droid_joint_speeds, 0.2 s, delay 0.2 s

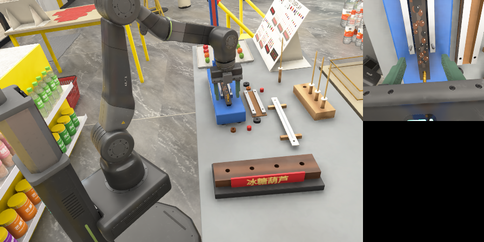R joints 11 27 87 0 66 -57, 496 -154 80, 0 0 -100, 72 -69 0, 67. Torso joints 328. Base. Camera -206 -726 664, 50 63 -60, 70 -70 -15

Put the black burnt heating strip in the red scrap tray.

[-0.01, -0.01, 0.00, 0.00, 0.01, 0.01, 0.83, 0.000, 0.000, 0.000, 0.00]
